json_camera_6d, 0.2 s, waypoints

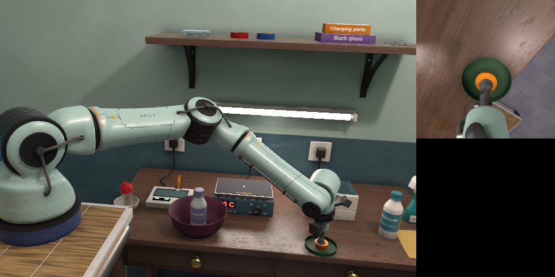R 335 307 1084, 12 89 45, 66 27 -70, 40. Camera 1415, 3 -94 -33
{"arm": {"position": [0.335, 0.307, 1.084], "rotation": [0.744, -0.378, 0.551, 0.658, 0.270, -0.703], "gripper": 0.040}}

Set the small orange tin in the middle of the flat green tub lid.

{"arm": {"position": [0.331, 0.281, 1.073], "rotation": [0.732, -0.419, 0.537, 0.659, 0.232, -0.716], "gripper": 0.040}}
